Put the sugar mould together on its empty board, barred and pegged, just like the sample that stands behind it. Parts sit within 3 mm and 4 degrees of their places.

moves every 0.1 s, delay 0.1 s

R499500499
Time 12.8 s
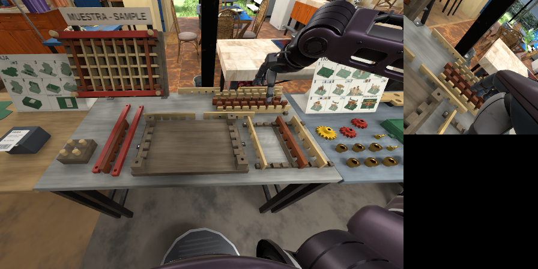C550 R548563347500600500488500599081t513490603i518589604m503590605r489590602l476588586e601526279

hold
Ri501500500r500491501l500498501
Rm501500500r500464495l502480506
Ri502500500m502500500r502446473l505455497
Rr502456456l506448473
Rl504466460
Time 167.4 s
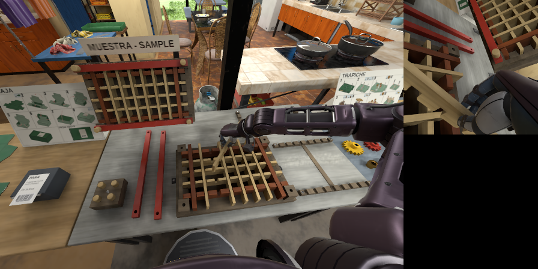C550 R525616333503600504414500551006t513529605i521546606m505548605r491536547l482535542e598546291

R488499475500480500500
R488500475500480500500t502513496
R487500476500480500500
R487500476500481500500
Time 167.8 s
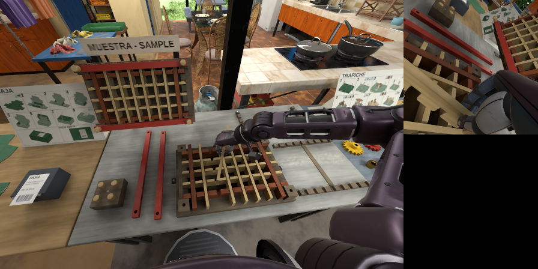C550 R520617323501600505403500524006t513529605i521546606m505548605r491536547l482535542e598547292

R487500475500480500500
R488501476500481500500
R488503477499481500500
R491507482499485500500
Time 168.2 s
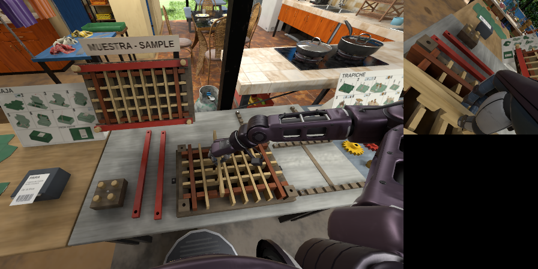C550 R515617313500600505400500497006t513529605i521546606m505548605r491536547l482535542e596548294

R493511488500490500500
R496508493
hold
R499500499
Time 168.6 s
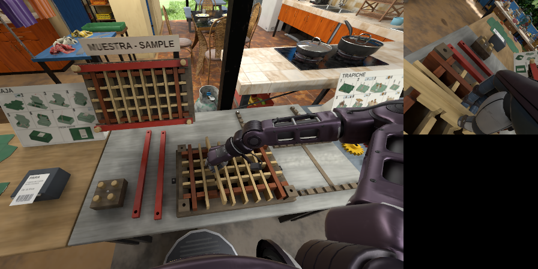C550 R514620310499600505401500488006t513529605i521546606m505548605r491536547l482535542e594550295

hold
hold
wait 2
R500500500
hold
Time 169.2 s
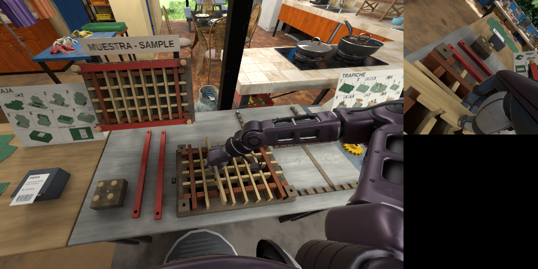C550 R513620310499600505401500488006t513529605i521546606m505548605r491536547l482535542e594550296

hold
hold
R499503500503504500500
R499507500505507501500
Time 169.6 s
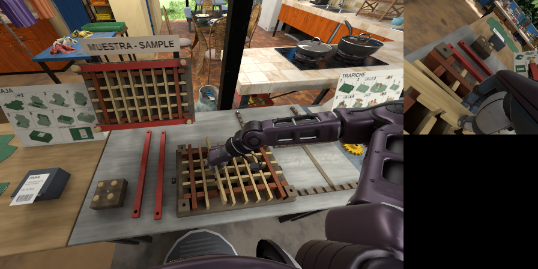C550 R514621310500600506401500490006t513529605i521546606m505548605r491536547l482535542e594550295

R500512499505505501500e505513496
R500515498504502501500
R499515499
R499512499
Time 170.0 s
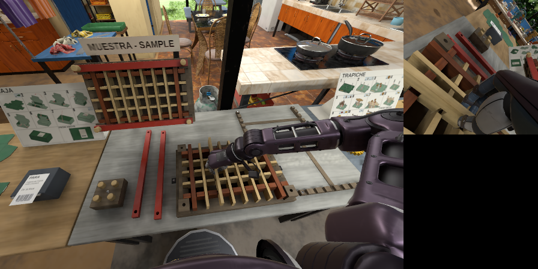C550 R514626310499599512400499495006t513529605i521546606m505548605r491536547l482535542e595554294

R499507499
hold
hold
hold
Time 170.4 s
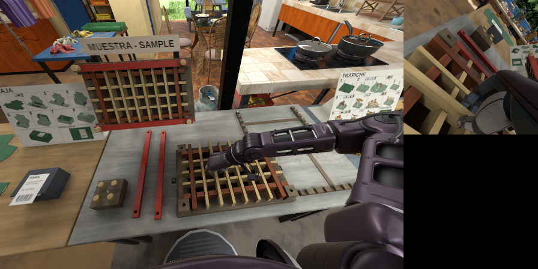C550 R514629310499599512400499495006t513529605i521546606m505548605r491536547l482535542e595556295

R499503500500500499500
R498507501498501499500
R498511501497501499500
R499512501
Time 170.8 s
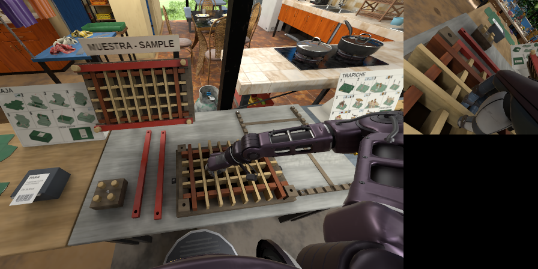C550 R514631311499599510400500495006t513529605i521546606m505548605r491536547l482535542e594556295

R499508500499500500500
hold
hold
hold
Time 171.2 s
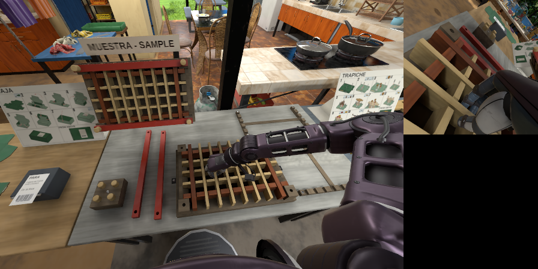C550 R514633311500600508400500496006t513529605i521546606m505548605r491536547l482535542e593558297

Rt501507498i499496499m500498499
R500500499t500501500i500499500m500499500
Rt500498500i500502500m500502500
R499497499t500496500i500505500m500504500
R499487499t500490499i501513499m500511499r500500501l500500501
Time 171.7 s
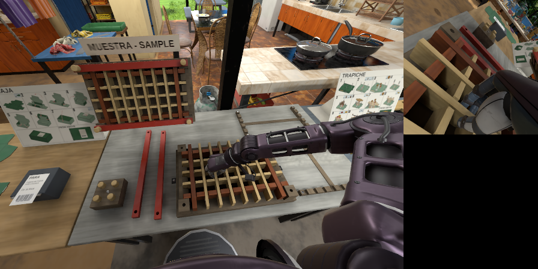C550 R514633311500600509400500496008t512528605i521547606m505549605r491536547l482535542e593558296

R496477500t500487499i500515499m500514500r500499504l500498504
R483475504499499500500t500491499i499511499m500509500r500499503l500499503
R467480508t500496500r500499505l501498505e476489523
R455489512498498499500i499501500r500499504e460492531
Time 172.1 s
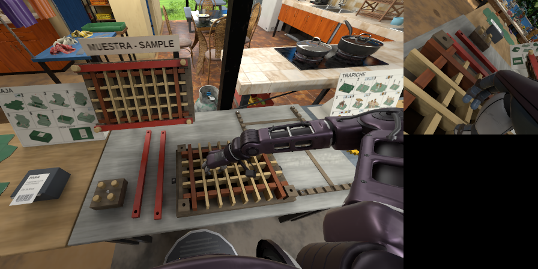C550 R509625312499600508400500495033t512516604i521562605m505562605r491535550l481534546e589553300

R449497513498498499500r500499504l501499503e454498532
R447501513498498500500e452503529
R447501513498498501500m501500500r500500502l500500501e450504524
R447501513l500500501
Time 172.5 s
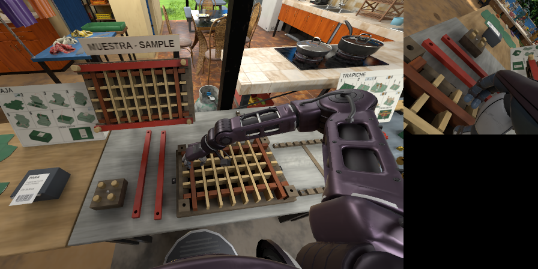C550 R492624316501600505400501492034t512516605i520562605m505562605r491534554l482533549e575553310

R447501513499498500500
R448501513499498500500
R448502513499498500500
R453508512499499500500
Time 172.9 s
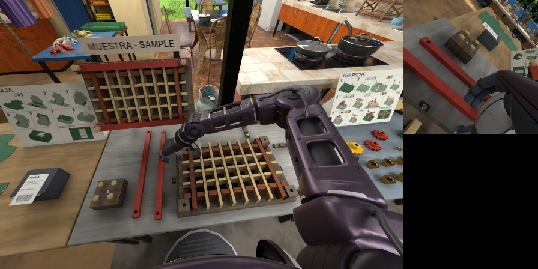C550 R470624322501600502401501489034t512516605i520562605m506562605r491534556l482533550e554556317

R462515510499499500500
R476524506e472520498
R489530503e483521497
R497532501e492522496
